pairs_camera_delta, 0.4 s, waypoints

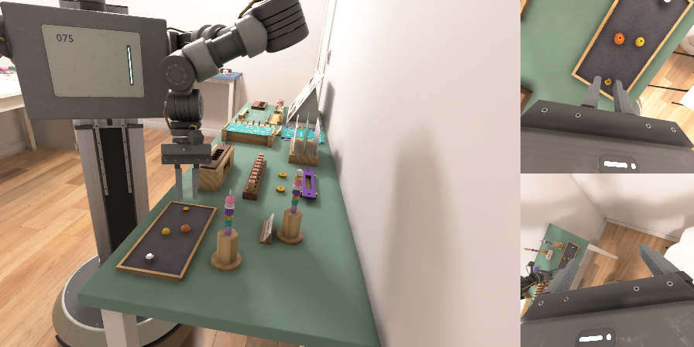R -616 -167 386, 45 89 -10, -84 39 -37, 110. L -173 49 703, -1 99 11, -97 2 -26, 23. Base. Camera 407, 9 -90 -42

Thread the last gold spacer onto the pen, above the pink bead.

R: position x=+0 y=-1 z=+0 | L: position x=-4 y=+2 z=+5 rotation rx=+0.1 ry=+0.0 rz=+0.1 | base forward=+1 left=+0 turn_left=+0.1
